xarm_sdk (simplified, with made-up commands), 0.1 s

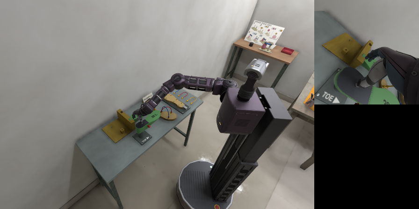R 631 -131 965, 1 4 -100, 77 -63 -2, 68, tips 13 -2 104, 20 78 105, 5 79 105, -8 34 56, -18 33 50. Base. Camera 444 692 1939, 4 -72 -70, -100 -8 2
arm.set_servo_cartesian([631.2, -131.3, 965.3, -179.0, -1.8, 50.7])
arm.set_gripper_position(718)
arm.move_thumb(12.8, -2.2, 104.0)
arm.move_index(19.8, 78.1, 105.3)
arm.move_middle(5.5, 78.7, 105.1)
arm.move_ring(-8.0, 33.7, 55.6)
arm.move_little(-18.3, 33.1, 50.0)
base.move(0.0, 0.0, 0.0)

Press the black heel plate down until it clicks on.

arm.set_servo_cartesian([633.8, -134.4, 964.0, -180.3, -1.1, 50.7])
arm.set_gripper_position(556)
arm.move_thumb(12.3, 7.1, 105.0)
arm.move_index(19.7, 78.3, 105.3)
arm.move_middle(5.4, 78.9, 105.9)
arm.move_ring(-8.0, 33.7, 55.7)
arm.move_little(-18.2, 33.2, 50.1)
base.move(-0.2, 0.1, 0.0)
